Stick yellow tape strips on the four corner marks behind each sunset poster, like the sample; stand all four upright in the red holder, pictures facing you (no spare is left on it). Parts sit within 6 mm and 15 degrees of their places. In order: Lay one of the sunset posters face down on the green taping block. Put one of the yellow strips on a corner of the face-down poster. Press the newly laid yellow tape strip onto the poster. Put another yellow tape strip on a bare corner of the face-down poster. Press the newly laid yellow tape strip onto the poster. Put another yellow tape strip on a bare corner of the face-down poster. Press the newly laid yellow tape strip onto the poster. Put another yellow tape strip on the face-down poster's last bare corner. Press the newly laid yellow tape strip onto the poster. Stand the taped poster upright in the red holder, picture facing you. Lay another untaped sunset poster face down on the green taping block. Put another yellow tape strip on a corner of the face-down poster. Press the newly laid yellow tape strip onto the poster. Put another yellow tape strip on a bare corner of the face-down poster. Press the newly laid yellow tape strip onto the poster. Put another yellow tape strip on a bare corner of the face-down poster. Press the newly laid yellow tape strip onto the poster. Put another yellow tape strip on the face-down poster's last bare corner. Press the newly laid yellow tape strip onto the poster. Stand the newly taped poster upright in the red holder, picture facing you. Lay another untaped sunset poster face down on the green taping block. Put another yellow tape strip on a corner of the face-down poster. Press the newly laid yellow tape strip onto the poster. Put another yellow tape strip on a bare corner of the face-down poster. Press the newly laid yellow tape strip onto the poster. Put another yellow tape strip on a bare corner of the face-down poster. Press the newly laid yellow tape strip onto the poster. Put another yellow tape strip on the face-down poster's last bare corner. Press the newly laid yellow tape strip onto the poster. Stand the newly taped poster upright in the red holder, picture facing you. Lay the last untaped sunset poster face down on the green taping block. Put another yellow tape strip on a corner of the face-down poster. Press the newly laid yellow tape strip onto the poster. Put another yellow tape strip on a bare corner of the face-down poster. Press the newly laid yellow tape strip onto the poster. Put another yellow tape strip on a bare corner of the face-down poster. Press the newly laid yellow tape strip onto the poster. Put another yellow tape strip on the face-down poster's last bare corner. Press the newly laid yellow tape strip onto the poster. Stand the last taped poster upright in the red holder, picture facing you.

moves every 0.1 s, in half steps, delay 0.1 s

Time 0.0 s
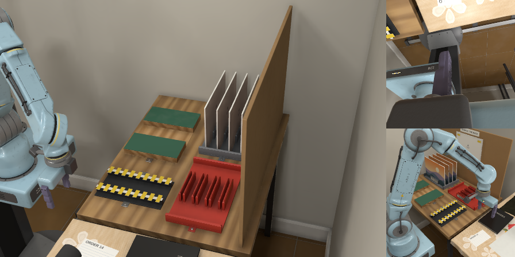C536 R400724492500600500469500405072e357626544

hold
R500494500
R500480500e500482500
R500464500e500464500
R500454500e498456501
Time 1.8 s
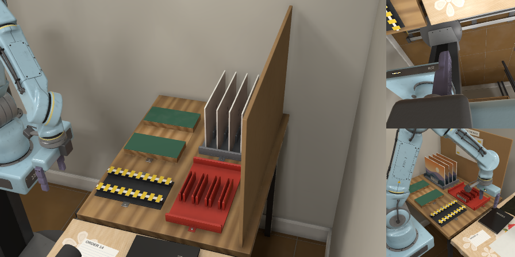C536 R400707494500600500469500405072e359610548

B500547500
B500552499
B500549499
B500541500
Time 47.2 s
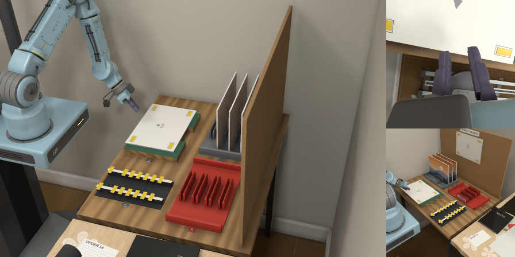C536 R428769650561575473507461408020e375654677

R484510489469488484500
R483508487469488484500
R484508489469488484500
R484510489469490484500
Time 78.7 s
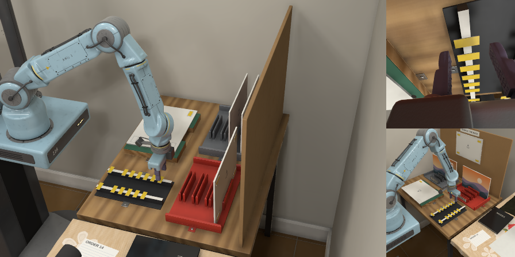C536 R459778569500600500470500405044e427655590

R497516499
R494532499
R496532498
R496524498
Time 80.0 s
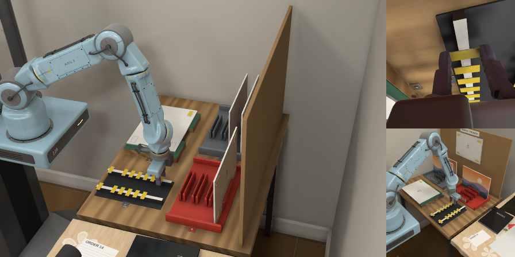C536 R458785568500600500470500405034e429660587

R501464509
R506462536
R512472565
R518484585
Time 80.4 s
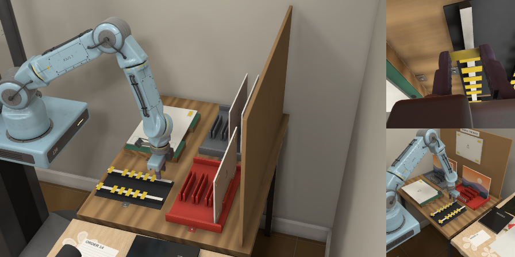C536 R459778573500600500470500405033e427654596

R517496591
R518500593
R517500595
R516500594
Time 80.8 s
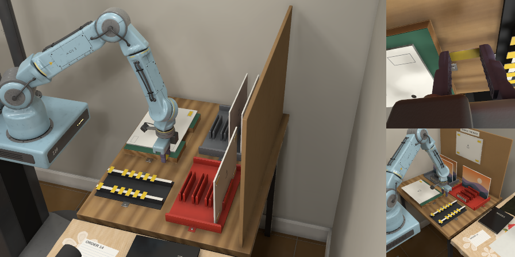C536 R463777593500600500470500405033e426655612

R517500588
R514500571
R509500553
R504500526
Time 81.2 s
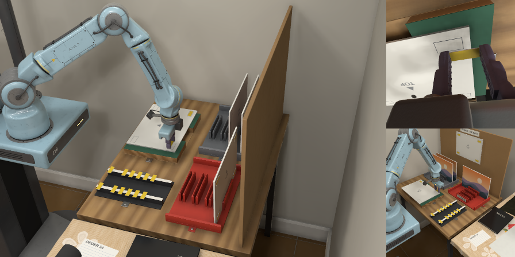C536 R466777611500600500470500405033e424657625

hold
hold
R500512500
R500522500
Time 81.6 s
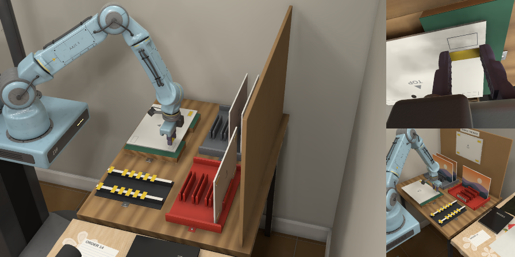C536 R466777613500600500470500405033e424658625

R500526500
R500520500
R500514500
R500506500500500500510
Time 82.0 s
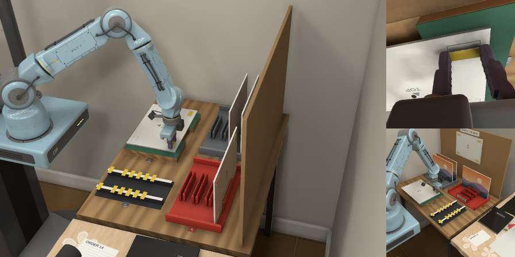C536 R466782613500600500470500405033e426661625

R500502500500500500505
R500500500
hold
R500498500500500500506
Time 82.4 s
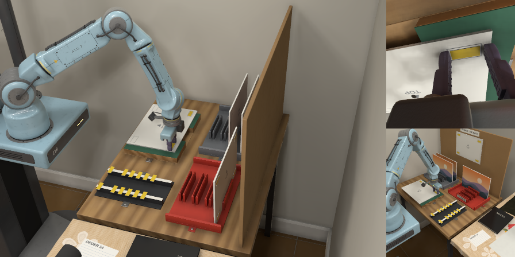C536 R466783613500600500470500405038e426661625

R500494500
R499490498
R493492481
R488498462
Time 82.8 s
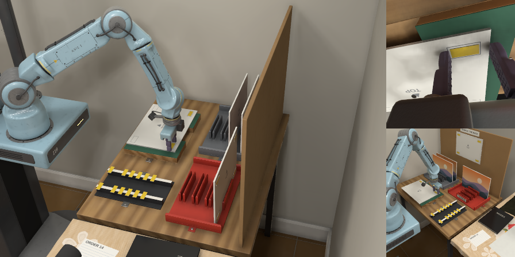C536 R466781612500600500470500405044e426660623

R493504469
R497508492
R500516500e504514507
R500520500
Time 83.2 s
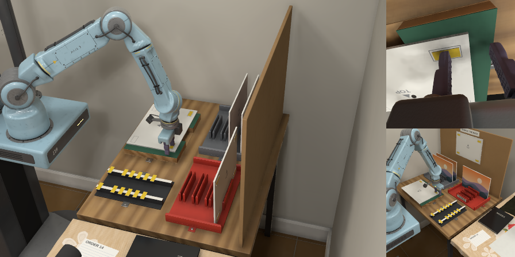C536 R464782608500600500470500405044e427661621

R500518500
hold
hold
R498496497
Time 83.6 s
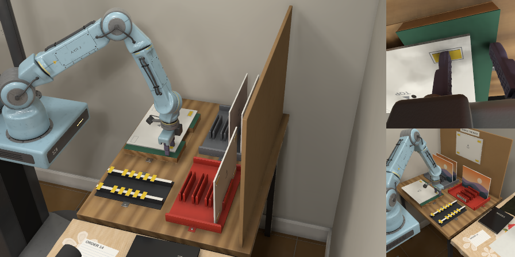C536 R465783608500600500470500405044e427661621

R491478494
R465472475
R439478455
R425492443
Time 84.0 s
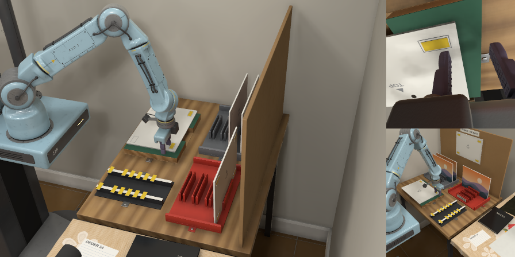C536 R457778602500600500470500405044e424654616

R422498443
R422498443
R422500443
R422500443
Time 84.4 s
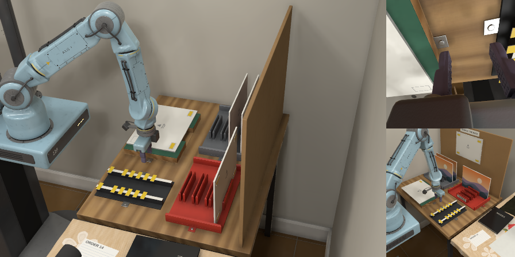C536 R440778590500600500470500405044e422648597

R425500443
R439500455
R458500470
R477500486
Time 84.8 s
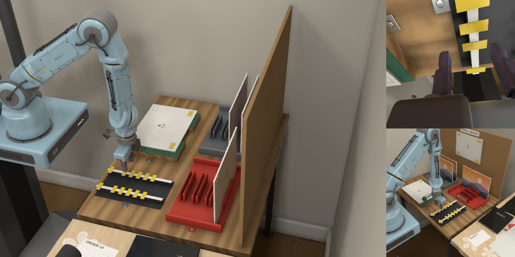C536 R426778580500600500470500405044e419646580

hold
hold
hold
R496518498
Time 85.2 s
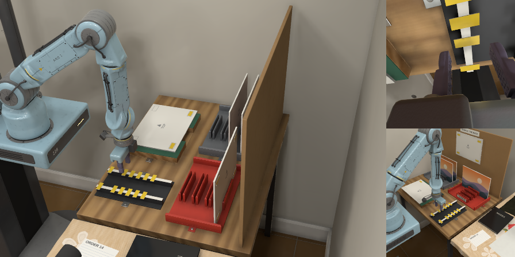C536 R425778579500600500470500405044e419646578

R494532499
R496534498
R499526498
R499516498
